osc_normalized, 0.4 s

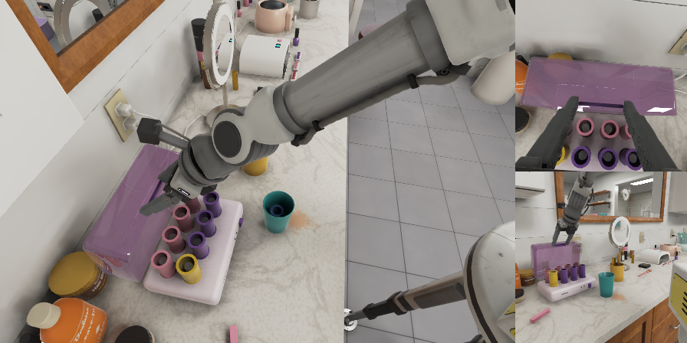R 537 504 1083, 49 48 -73, 71 -71 0, 60. Camera 223 501 1484, 51 -34 -79, -54 -84 1

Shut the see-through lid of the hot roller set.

[-0.279, -0.280, -0.191, 0.070, -0.066, 0.006, -0.42]
